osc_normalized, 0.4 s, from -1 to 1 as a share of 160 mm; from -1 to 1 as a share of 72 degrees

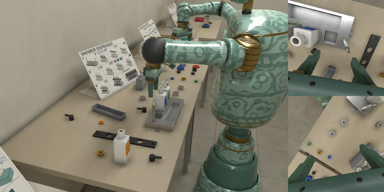R 363 -327 275, 1 1 -100, 64 77 1, 110. L 415 95 181, 0 -1 -100, 2 100 -1, 74. Base. Camera 124 1206 730, 26 -86 -45, -96 -29 0

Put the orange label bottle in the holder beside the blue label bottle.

[0.000, 0.000, 0.000, 0.000, 0.000, 0.000, -1.00, 0.091, 0.648, -0.006, 0.001, -0.002, 0.000, -0.35, 0.000, 0.000, 0.000]
